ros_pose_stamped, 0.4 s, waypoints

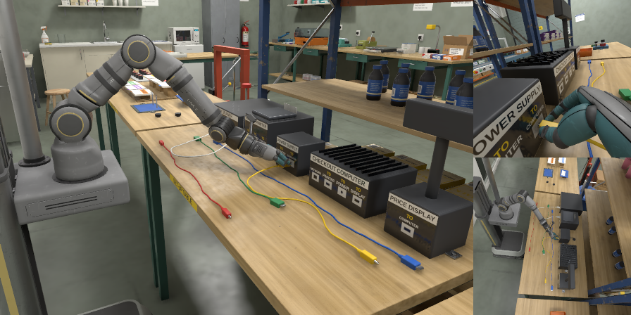R 617 -225 41, 81 0 -58, 2 -100 3, 0, tips 13 31 104, 13 50 104, 6 38 53. Base. Camera 24 -1088 444, 41 84 -35, 90 -44 0
pose: {position: {x: 0.6166, y: -0.2250, z: 0.0408}, orientation: {x: 0.889, y: 0.016, z: 0.458, w: 0.007}}
gripper: {position: 0.0004}
thumb: {thumb_x: 0.0130, thumb_y: 0.0309, thumb_z: 0.1036}
index: {index_x: 0.0132, index_y: 0.0499, index_z: 0.1045}
middle: {middle_x: 0.0057, middle_y: 0.0377, middle_z: 0.0529}
base: {forward: 0.0000, left: 0.0000, turn_left: 0.000}

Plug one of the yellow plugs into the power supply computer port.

pose: {position: {x: 0.6246, y: -0.2236, z: 0.0417}, orientation: {x: 0.889, y: 0.018, z: 0.457, w: 0.007}}
gripper: {position: 0.0002}
thumb: {thumb_x: 0.0157, thumb_y: 0.0558, thumb_z: 0.0917}
index: {index_x: 0.0176, index_y: 0.0269, index_z: 0.0932}
base: {forward: -0.0005, left: 0.0009, turn_left: 0.000}
